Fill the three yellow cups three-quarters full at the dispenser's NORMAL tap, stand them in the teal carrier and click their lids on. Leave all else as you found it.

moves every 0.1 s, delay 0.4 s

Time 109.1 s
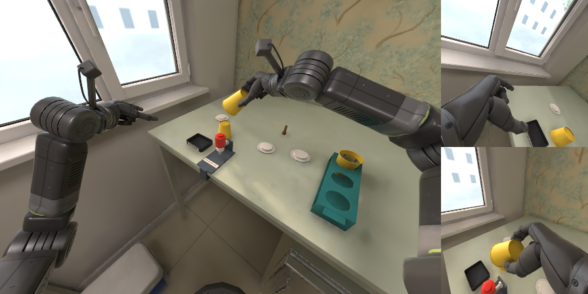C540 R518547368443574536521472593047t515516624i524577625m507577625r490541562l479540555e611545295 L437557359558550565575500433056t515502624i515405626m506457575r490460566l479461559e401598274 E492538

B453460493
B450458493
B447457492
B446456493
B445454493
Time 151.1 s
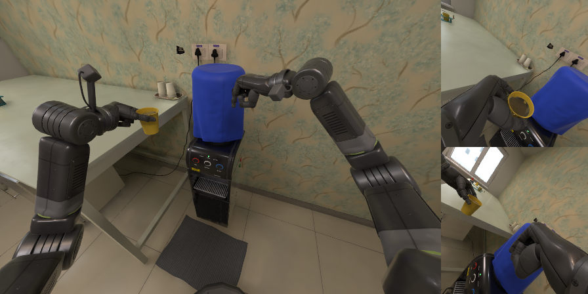C540 R512551364460585535437447556000t521544581i517548624m506543574r490541567l478539559e598573304 L435559360558550565575500433037t515493625i515425626m506458566r490459561l479460555e402601276 E492538

Rt500501504i499505502m500500502
Rt499496522i499521505m499502515
Rt496476540i501538503m498518537
Rt495452539i505545500m499549547l501500500
Rt495448522i506537497m501558535
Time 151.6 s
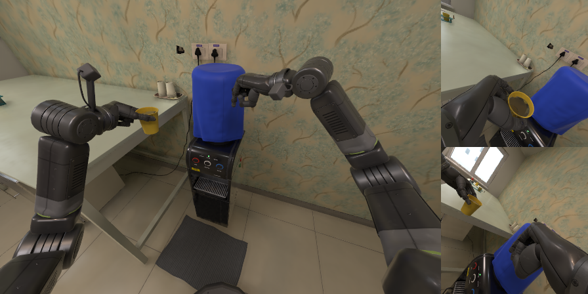C540 R512550364460585535437447556000t521544581i517548624m506543574r490541567l478539559e598573304 L436559360558550565575500433037t515493625i515425626m506458566r490459561l479460555e402601276 E492538

Rt498466504i506524496m502542514
Rt499484497i503512497m502523501
hold
Rm500505500
hold
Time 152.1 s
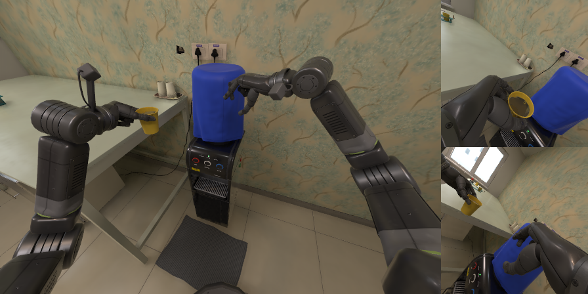C540 R512550364460585535437447556083t516497626i521598627m505593626r490541567l478539559e598573304 L436559360558550565575500433037t515493625i515425626m506458566r490459561l479460555e402601276 E492538

B501503500
B502509500
B503516500
B504522499
B505527499
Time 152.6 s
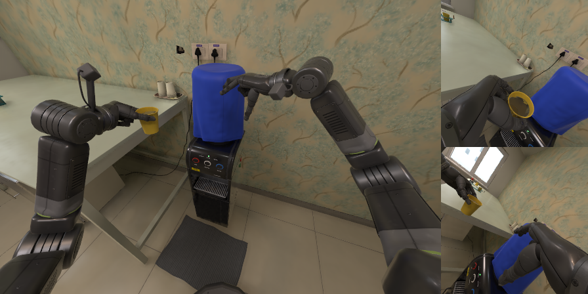C540 R512550364460585535437447556096t515488623i523605625m506606625r490541567l478539559e598573304 L435558360558550565575500433037t515493625i515425626m506458566r490459561l479460555e402601276 E492538

B507533499
B508538499
B509543499
B509548499
B510553499
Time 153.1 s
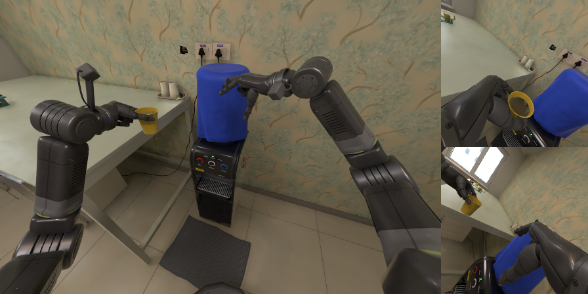C540 R511550364460585535437447556096t515488623i523604625m506606625r490541567l478539559e596573305 L435558360558550565575500434037t515493625i515425626m506458566r490459561l479460555e399601276 E492538

B511557499
B512560499
B513563498
B513566498
B514568498
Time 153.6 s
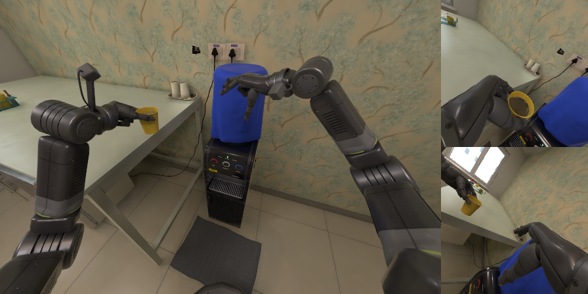C540 R511550364460585535437447556096t515488623i523604625m506606625r490541567l478539559e594573305 L435558360558550565575500434037t515493625i515425626m506458566r490459561l479460555e398601276 E492538

B514569498
B515572498
B514573498
B514572499
B514572499
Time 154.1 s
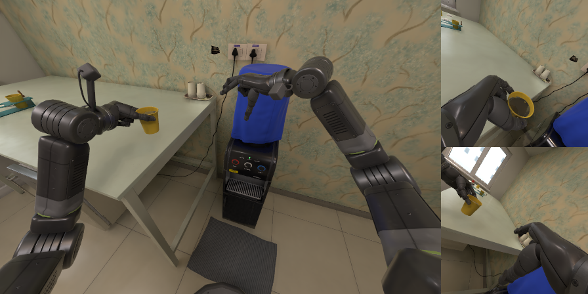C540 R512550364460585535437447556096t515488623i523604625m506606625r490541567l478539559e595573305 L436558360558550565575500434037t515493625i515425626m506458566r490459561l479460555e398601276 E492538

B514571498
L500499499 B514569498
B514568498
B513566499
B513564498
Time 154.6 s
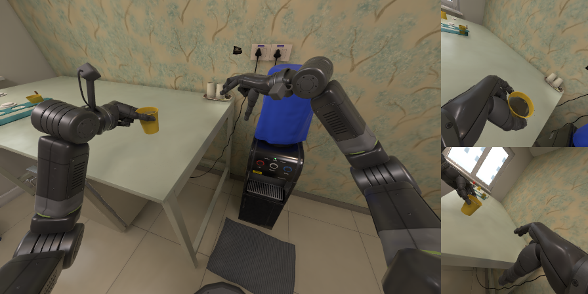C540 R512550364460585535437447556096t515488623i523604625m506606625r490541567l478539559e595573305 L436558360558550565575500434037t515493625i515425626m506458566r490459561l479460555e399601276 E492538

B512560499
B511556499
B510552499
B510547498
B509542499
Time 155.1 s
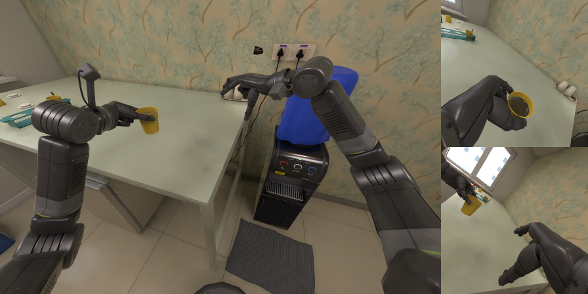C540 R512550364460585535436447556096t515488623i523604625m506606625r490541567l478539559e596573305 L436559360558550565575500433037t515493625i515425626m506458566r490459561l479460555e399601276 E492538

B507536499
B506531499
B505526499
B504520500
B503514500
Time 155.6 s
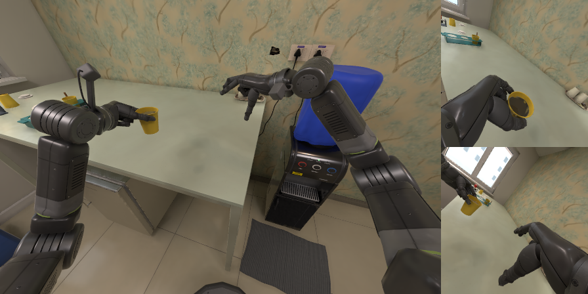C540 R512550364460585535436447556096t515488623i523604625m506606625r490541567l478539559e597573304 L436559360558550565575500433037t515493625i515425626m506458566r490459561l479460555e401601276 E492538

B501507500
B501503500
B502505500
B505510499
B508517499
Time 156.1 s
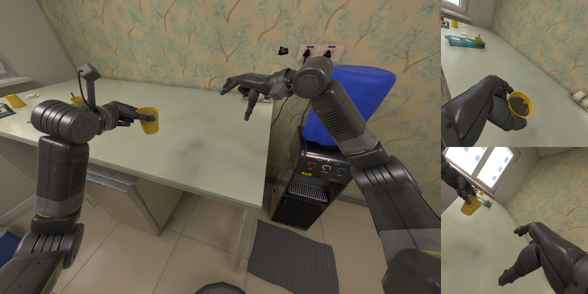C540 R512550364460585535436447556096t515488623i523604625m506606625r490541567l478539559e599573304 L436559360558550565575500433037t515493625i515425626m506458566r490459561l479460555e403601276 E492538

B511523499
B513530499
B516535499
B518540499
B521544499
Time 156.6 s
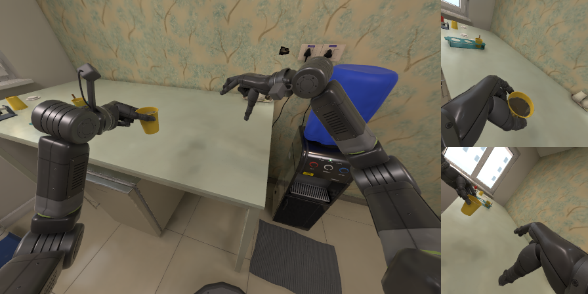C540 R511550364460585535437447556096t515488623i523604625m506606625r490541567l478539559e595573305 L435558360557550565575500434037t515493625i515425626m506458566r490459561l479460555e399601277 E492538

B523549498
B525553498
B526557498
B527560498
B529563498
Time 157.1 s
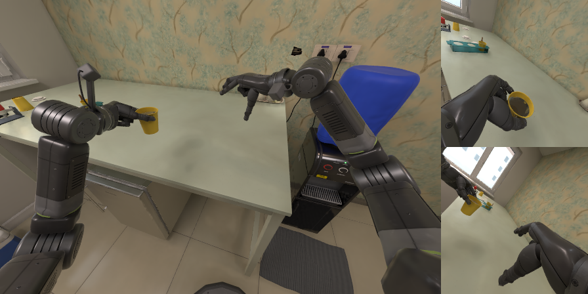C540 R511550364460585535437447556096t515488623i523604625m506606625r490541567l478539559e595573306 L435558360558550565575500434037t515493625i515425626m506458566r490459561l479460555e399601277 E492538

B530565498
B531567498
B532569498
B533569497
B533570497
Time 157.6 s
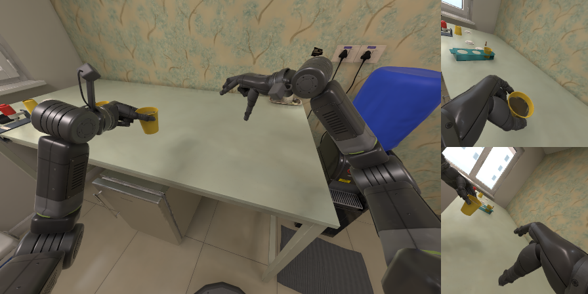C540 R511550364460585535437447556096t515488623i523604625m506606625r490541567l478539559e595573306 L435559360558550565575500434037t515493625i515425626m506458566r490459561l479460555e398601277 E492538

B532569498
B532568498
B530565498
B529564498
B528561498
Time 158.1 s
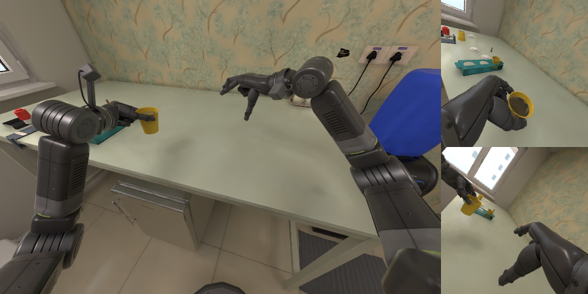C540 R512550364460585535437447556096t515488623i523604625m506606625r490541567l478539559e594573305 L435559360558550565575500434037t515493625i515425626m506458566r490459561l479460555e398601277 E492538

B527558498
B525554498
B523550498
B522547498
B520542499
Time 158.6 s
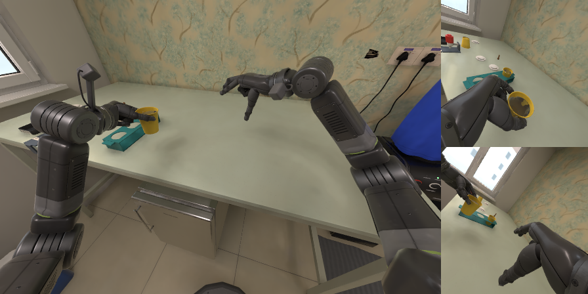C540 R512550364460585535437447556096t515488623i523604625m506606625r490541567l478539559e596573305 L436558360558550565575500433037t515493625i515425626m506458566r490459561l479460555e399601277 E492538

B517536499
B514531499
B511525499
B509519500
B506513500
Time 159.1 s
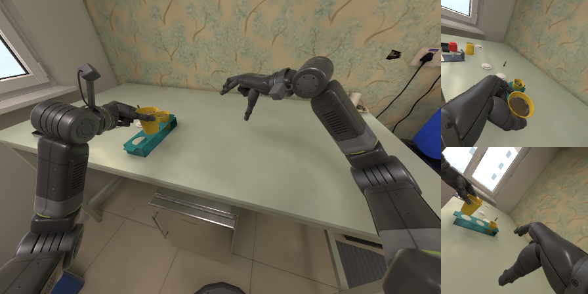C540 R512550363460585535436447556096t515488623i523604625m506606625r490541567l478539559e597573305 L436559360558550565575500433037t515493625i515425626m506458566r490459561l479460555e401601276 E492538

B503507499
hold
hold
hold
hold
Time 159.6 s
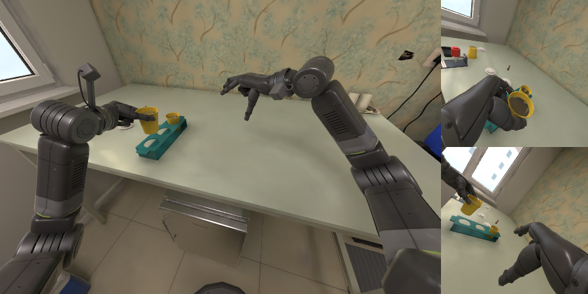C540 R512550363460585535436447556096t515488623i523604625m506606625r490541567l478539559e599573304 L436559360558550565575500433037t515493625i515425626m506458566r490459561l479460555e403601276 E492538

hold
hold
hold
hold
hold
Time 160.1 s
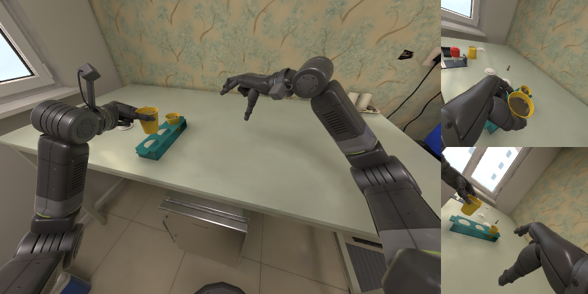C540 R512550364460585535437447556096t515488623i523604625m506606625r490541567l478539559e598573305 L435558360558550565575500434037t515493625i515425626m506458566r490459561l479460555e402601276 E492538

hold
hold
hold
hold
R499499502t500505502i500494501m500495500 L499500503
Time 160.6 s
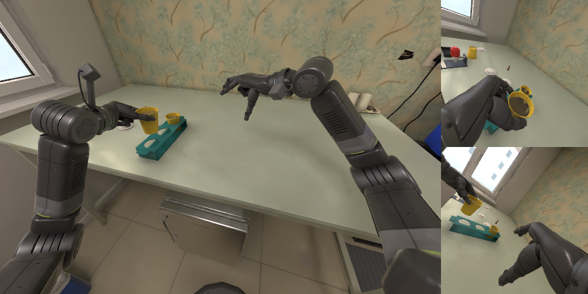C540 R512550364460585535437447556096t515488623i523604625m506606625r490541567l478539559e598573304 L435559360558550565575500433037t515493625i515425626m506458566r490459561l479460555e402601276 E492538

R498499505t500511502i500489501m500489500 L499501507
R497500509t500511501i500489500m500488500 L499503513
R496500512500499499500t500512500m500488500 L498503518
R495500515i501494499m500489500 L497505523
R495499516i501496500m500495500 L497506527
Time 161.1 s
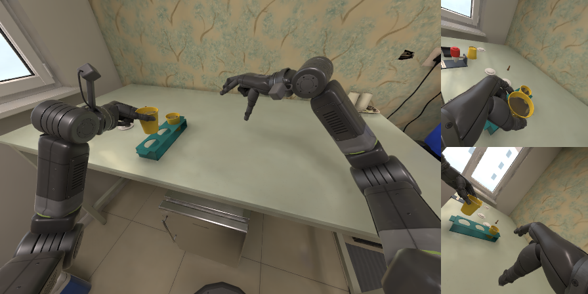C540 R511550364460585535437447556096t515490624i523600626m506604625r490541567l478539559e598573305 L435559361558550565575500433037t515493625i515425626m506458566r490459561l479460555e402601276 E492538

R495500518499500500500t500503498i500495500m500495500 L497509532
R494500520499499499500t500499500i500498500r500500499 L496510535500500499500
R494500521t500502501i500497500m500496500r500500498l501500499 L495513535
R494500520t500501500i500501500m500499500r500500499l501500500 L496515531
R494500518t500505500i500499500m500499500r500500499l500500499 L497516525
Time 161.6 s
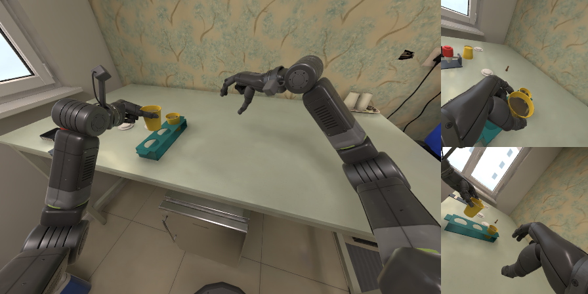C540 R510551371460585534436448556069t515504625i524589626m506588625r490541567l478539559e594572307 L434562371558550564575500433037t515493625i515425626m506458566r490459561l479460555e405600278 E492538

R495500515500500499500r500500498l500500498 L498514519
R496499512500499499500t499500500m500501500r500500501l500500501 L498512514
R497499510t500501500i500499500m500499500r500500501l500500501 L499511510
R498499508t500500499m500501500 L499509505
R499499505 L500508501
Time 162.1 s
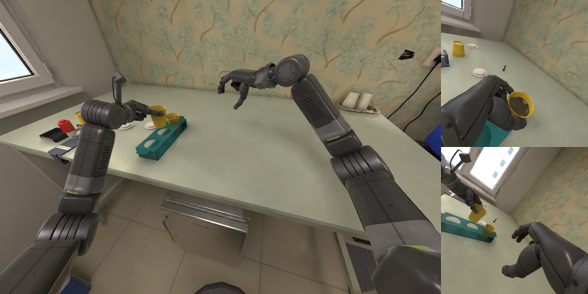C540 R507552381461586533435449556064t515507625i524587626m506585625r490541565l479539559e587570311 L433569387558550564574499433037t515493625i515425626m506458566r490459561l479460555e409598282 E492538

R499499502
hold
Rt500500501
hold
hold
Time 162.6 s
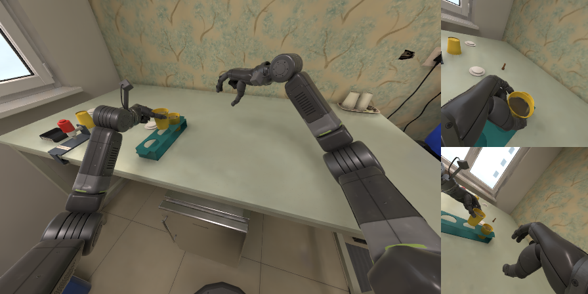C540 R505552386461587532434450555062t515509624i524585625m506585625r490540566l478539559e583569313 L432575392558550564574499433037t515493625i515425626m506458566r490459561l479460555e411600282 E492538

hold
hold
L500499498
hold
hold
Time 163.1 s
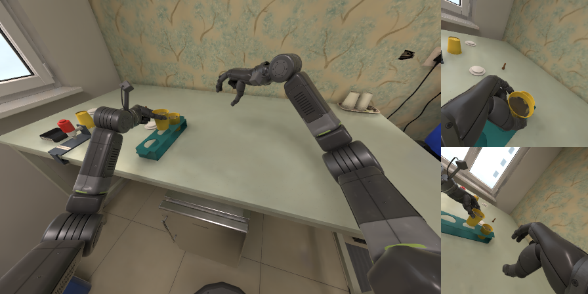C540 R505552387461586532434450555062t515508625i524585625m506585625r490540566l478539559e583569313 L432575392558550564575499433037t515493625i515425626m506458566r490459561l479460555e411600282 E492538

L500498498
hold
hold
hold
hold
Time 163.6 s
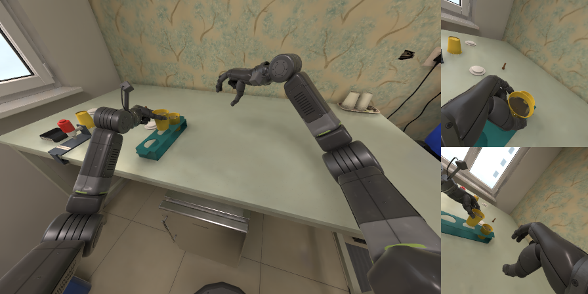C540 R505552387461586532434450555062t515509625i524585625m506585625r490540566l478539559e583569313 L432575392558550564575499433037t515493625i515425626m506458566r490459561l479460555e411600282 E492538

L500504499499500500500e497500499
L499510499e497503497
L499515499e498506494
L499517498
L499518497
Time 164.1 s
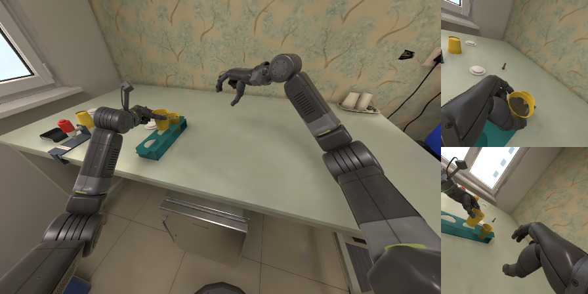C540 R505552387461586532434450555062t515509625i524585625m506585625r490540566l478539559e583569313 L432575392558550564575499433037t515493625i515425626m506458566r490459561l479460555e411600282 E492538

L498519497
L498518497
L498517497
L499514498
L500509498
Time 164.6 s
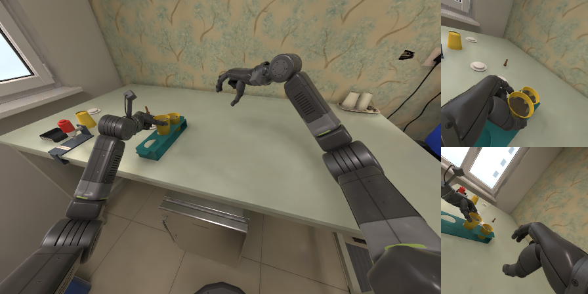C540 R505552387461586532434450555062t515509625i524585625m506585625r490540566l478539559e583569313 L432584392558550564575498433037t515493625i515425626m506458566r490459561l479460555e410604278 E492538

L501505499m500501499
Li500502500
hold
hold
R500499499 Lt501497500m499500499
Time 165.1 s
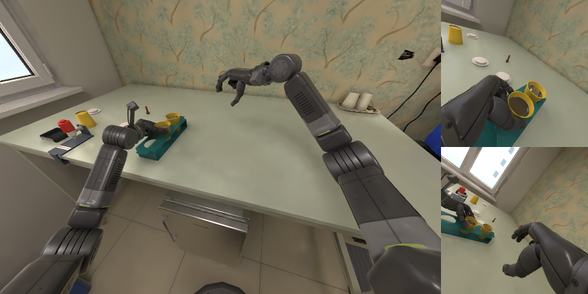C540 R505552387461586532434450555062t515509625i524585625m506585625r490540566l478539559e583569313 L431590391558550564575499433037t515493625i515425626m506458566r490459561l479460555e410607276 E492538

Lt500498499i500490499m500497509r499500502l499501503
Lt500504499i501482499l499501504
Lt500511499i501476498l499501504
Lt500510500i501486499m500499503r500500502l499501504
Li500497500m500500502r500500502l499500505
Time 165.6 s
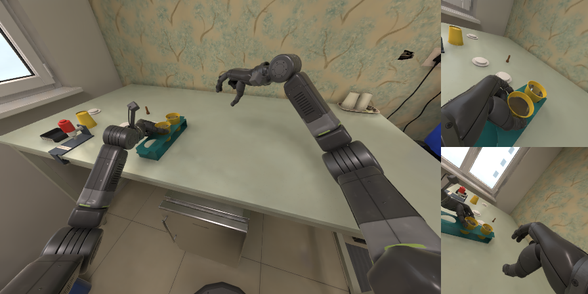C540 R505552387461586532434450555062t515509625i524585625m506585625r490540566l478539559e582569313 L431591391557551564575499433037t515493625i515424626m506459565r490459561l480460555e410607277 E492538

Lr500500502l499500505
Ll499499504
Lr500501501
hold
hold
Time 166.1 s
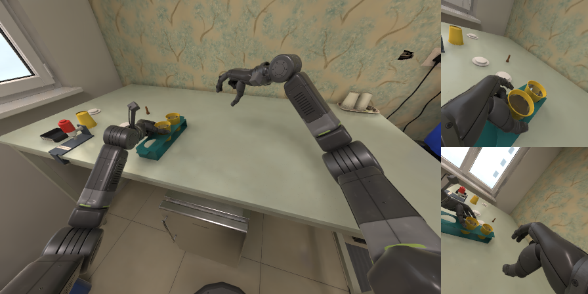C540 R505552387461586532434450555062t515509625i524585625m506585625r490540566l478539559e582569313 L431591391557551564575499434058t515502624i515403625m506457575r490459565l479462560e410607277 E492538

L499502497
L494498492l500499500
L488494486
L484488481m500500499
L483482479l501500498
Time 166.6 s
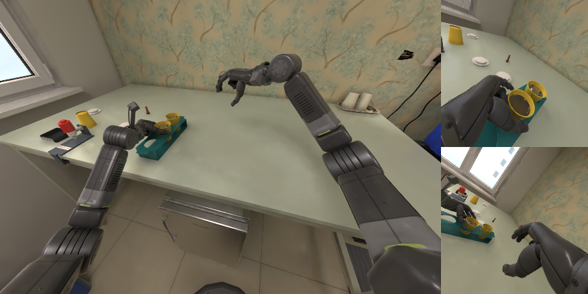C540 R505552387461586532434450555062t515509625i524585625m506585625r490540566l478539559e582569313 L431591391558551564575499433057t515502624i515404625m506457575r490460566l478461562e410607276 E492538

L482473478l501501497
L483465477l501500498
L491459475l500500499e483486499
L503459471e487488501
L518464469e495492503
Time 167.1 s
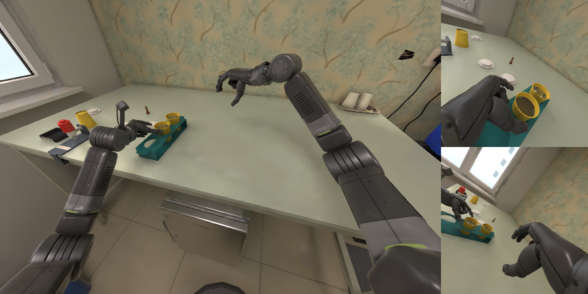C540 R505552387461586532434450555062t515509625i524585625m506585625r490540566l478539559e583569313 L425586384558550564575499434057t515502624i515404625m506456574r490460566l478460561e404607272 E492538

L529470467e502496505
L533474469501500500500e505497506
L532478471
L524483478
L517488484
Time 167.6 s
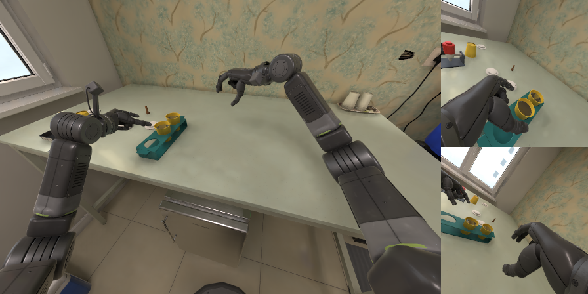C540 R505552387461586532434450555062t515509625i524585625m506585625r490540566l478539559e583569313 L425568371558550564575499434057t515502624i515404625m506456574r490460566l478461560e400602272 E492538

L508494492
hold
L500499499
hold
hold
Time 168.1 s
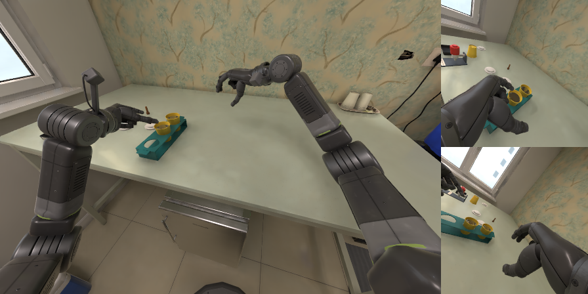C540 R505552387461586532434450555062t515509625i524585625m506585625r490540566l478539559e583569313 L437560360558550565575499434057t515502624i515404625m506456574r490460566l478461560e402601275 E492538

hold
hold
hold
hold
hold
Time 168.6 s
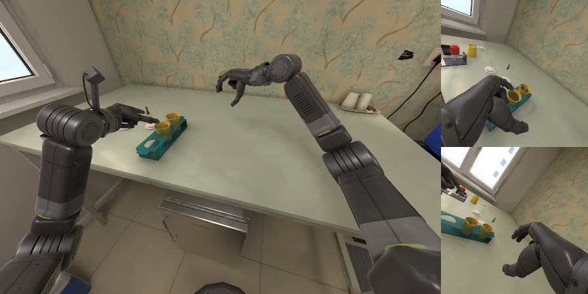C540 R505552387461586532434450555062t515509625i524585625m506585625r490540566l478539559e583569313 L438560360558550565575499434057t515502624i515404625m506456574r490460566l478461560e402601275 E492538

hold
hold
hold
hold
hold
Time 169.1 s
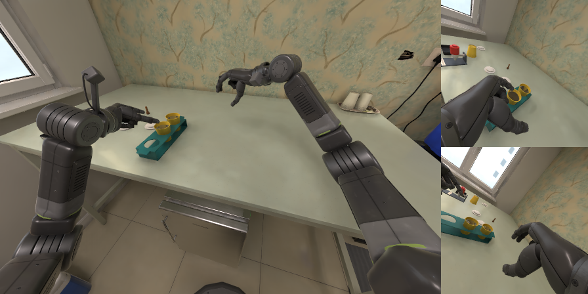C540 R505552387461586532434450555062t515509625i524585625m506585625r490540566l478539559e583569313 L438560360558550565575499434057t515502624i515404625m506456574r490460566l478461560e402601275 E492538

Re504494500
Re510487498
Re514481497
Re514479496
Re513479496
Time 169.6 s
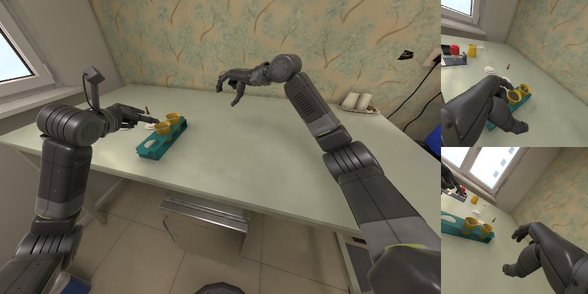C540 R505552387461586532434450555062t515509625i524585625m506585625r490540566l478539559e583568313 L437560360558550565575499434057t515502624i515404625m506456574r490460566l478461560e402601275 E492538

Re511478496
Re509483496
hold
hold
hold
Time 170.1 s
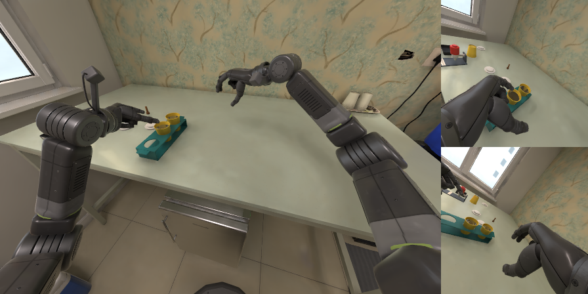C540 R505552387462586532434450555062t515509625i524585625m506585625r490540566l478539559e590558311 L437560360558550565575499434057t515502624i515404625m506456574r490460566l478461560e402601275 E492538

hold
B503505502
B508514507
B514525513
B519536518
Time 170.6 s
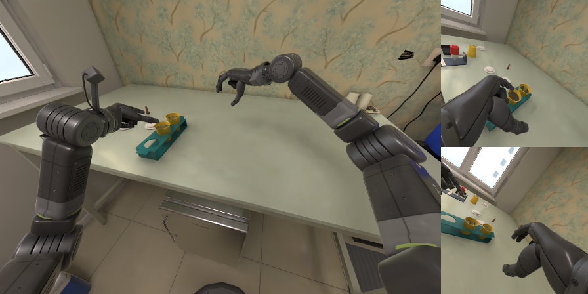C540 R505552387461586532434450555062t515509625i524585625m506585625r490540566l478539559e591556310 L437560360558550565575499434057t515502624i515404625m506456574r490460566l478461560e402601275 E492538

B524545521
B528552524
B530557527
B531558529
B531558529
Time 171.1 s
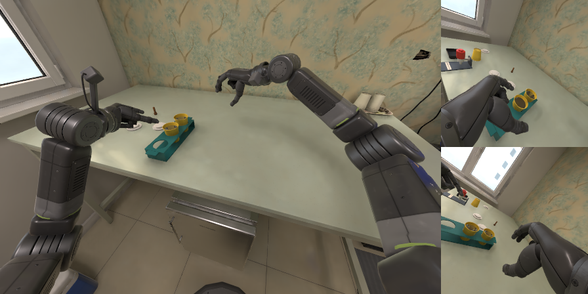C540 R504552387461586532434449555062t515509625i524585625m506585625r490540566l478539559e585556313 L436560360558550565575499434057t515502624i515404625m506456574r490460566l478461560e396601276 E492538

B530556527
B527552525
B524546522
R502498498 B520538518
B515528514
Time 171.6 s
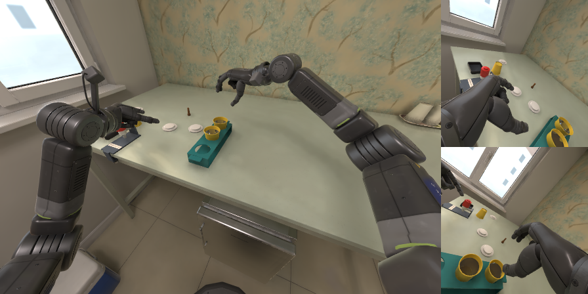C540 R505552387461586532434450555062t515509625i524585625m506585625r490540566l478539559e588556312 L438560360558550565575499434057t515502624i515404625m506456574r490460566l478461560e399601275 E492538

B509516508
B504507504
B506506504
B513513508
B522524513
